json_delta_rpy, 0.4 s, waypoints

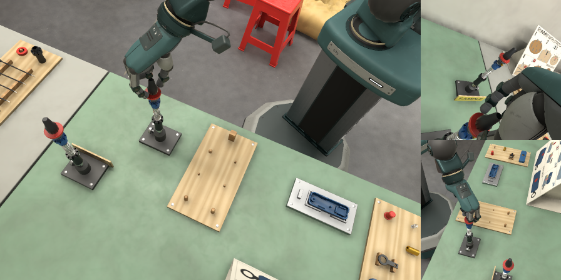R 645 -171 223, 0 0 -100, 95 -31 0, 11, tips 8 29 124, 23 65 125, 7 44 70. Camera 831 161 718, -35 -30 -89, -75 66 7

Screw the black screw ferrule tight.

{"arm": {"position": {"x": -0.1, "y": -0.1, "z": 0.2}, "grip": 0.00, "thumb": {"thumb_x": 2.4, "thumb_y": 16.8, "thumb_z": -1.3}, "index": {"index_x": -0.2, "index_y": -16.3, "index_z": -3.5}, "middle": {"middle_x": 0.0, "middle_y": -0.1, "middle_z": 0.0}}}
